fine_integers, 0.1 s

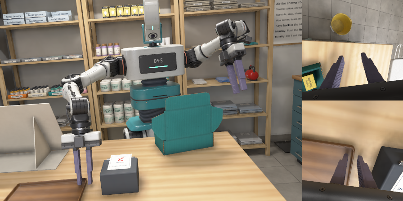R 641 -438 22, 24 -5 -97, 23 97 0, 24. L 607 189 265, 41 0 -91, 91 0 41, 46. Base. Camera 1543 -413 497, -94 24 -23, 26 96 -7
64093,-43767,2226,3396,28788,-380,2449,60706,18916,26451,19906,19915,4280,4581,0,0,0

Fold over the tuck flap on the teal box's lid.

63966,-43840,5030,3368,28781,-377,2449,60704,18916,26459,19897,19925,4283,4581,-1,-4,-1
